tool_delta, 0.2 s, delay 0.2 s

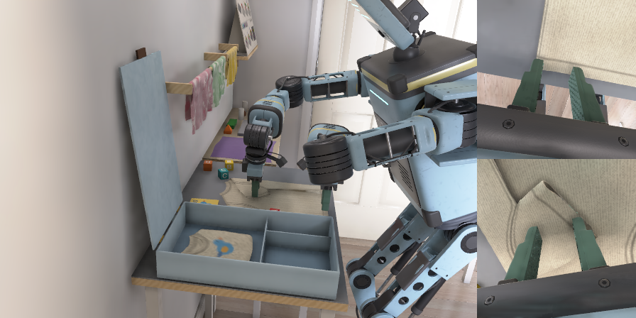R 80 623 1254, 4 98 21, -14 21 -97, 35. L 289 610 1143, 1 100 0, 15 0 99, 30. Base. Camera 648, 1 38 92, 100 -4 0

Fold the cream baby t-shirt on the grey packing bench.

R501522493500500500500 L500500500 B500500500
